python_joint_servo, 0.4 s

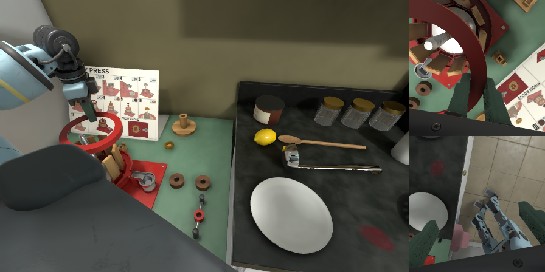R joints 130 57 -75 114 -60 115 -74, 349 -275 1261, 0 0 -100, -64 -76 -1, 110. L joints -1 79 32 100 -98 107 -32, 338 592 1055, 1 0 -100, 59 81 1, 19. Torso joints 486. Base. Head 33 43. Camera 124 46 1414, 61 40 -68, 54 -84 0
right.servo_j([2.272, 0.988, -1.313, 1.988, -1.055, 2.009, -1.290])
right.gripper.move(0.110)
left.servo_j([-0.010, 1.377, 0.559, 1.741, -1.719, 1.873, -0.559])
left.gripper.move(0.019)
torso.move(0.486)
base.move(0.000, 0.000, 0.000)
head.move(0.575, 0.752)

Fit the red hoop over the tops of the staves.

right.servo_j([2.269, 0.990, -1.315, 1.989, -1.056, 2.008, -1.291])
left.servo_j([-0.125, 1.323, 0.556, 1.727, -1.774, 1.765, -0.861])
left.gripper.move(0.000)
